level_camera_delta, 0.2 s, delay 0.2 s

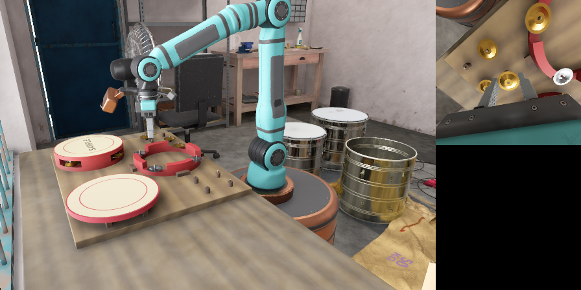R -240 356 1079, 0 100 0, 16 0 -99, 42. Camera 424, 0 35 94, 100 0 0

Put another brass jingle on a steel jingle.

R521477407500500500498
